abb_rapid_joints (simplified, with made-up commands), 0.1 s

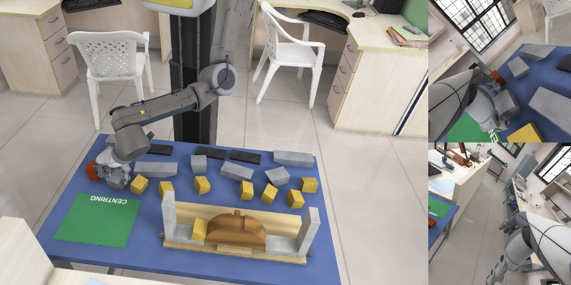R joints 44 106 -32 122 -93 60 -140, 489 -377 495, 0 0 -100, 100 0 0, 104, tips 9 -10 133, 25 112 135, 7 113 135, -11 113 131. L joints 35 15 -32 69 63 -72 -62, 630 72 40, 0 0 -100, -1 100 0, 56, tips 13 -15 134, 26 -87 136, 7 -87 135, -11 -43 71. Torso joints 906. Base. Camera 1141 606 799, -70 -27 -66, -39 92 4
T_ROB_R: MoveAbsJ [43.7,106.3,-32.5,122.1,-93.2,60.4,-139.6], v10, fine, tool0;
T_ROB_R: g_MoveTo 103.7;
T_ROB_R: Set_thumb [8.8,-10.0,133.1];
T_ROB_R: Set_index [24.9,112.2,134.9];
T_ROB_R: Set_middle [6.5,112.7,135.3];
T_ROB_R: Set_ring [-11.4,113.1,131.3];
T_ROB_L: MoveAbsJ [34.8,15.0,-31.6,68.6,63.0,-71.6,-62.4], v10, fine, tool0;
T_ROB_L: g_MoveTo 56.2;
T_ROB_L: Set_thumb [12.7,-14.8,134.0];
T_ROB_L: Set_index [25.6,-87.2,135.5];
T_ROB_L: Set_middle [7.0,-87.1,135.2];
T_ROB_L: Set_ring [-11.1,-43.3,70.8];
Set_torso [905.6];
Set_base [0.0,0.0,0.0];

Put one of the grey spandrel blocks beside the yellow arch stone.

T_ROB_L: MoveAbsJ [34.9,15.0,-31.6,68.5,63.0,-71.6,-62.4], v10, fine, tool0;
T_ROB_L: g_MoveTo 53.5;
T_ROB_L: Set_thumb [12.7,-16.8,134.0];
T_ROB_L: Set_index [25.6,-85.2,135.5];
T_ROB_L: Set_middle [7.0,-85.1,135.2];
T_ROB_L: Set_ring [-11.1,-44.0,70.2];
Set_base [0.1,0.0,0.0];
